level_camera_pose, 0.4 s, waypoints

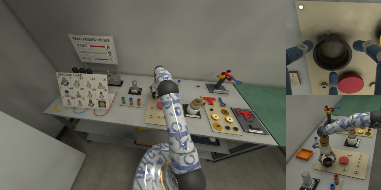R 126 650 621, 1 100 0, 80 -1 -60, 81, tips 0 -49 147, 42 24 146, -42 24 147. Base. Head 9 47. Camera 1562, 0 73 68, 100 0 0
R531662405501600500580499440081t500500500i500500500m500500500 B500500500 E500500

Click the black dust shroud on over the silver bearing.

R531664405501600500580499440080t500502500i499499500m502499500 E499499
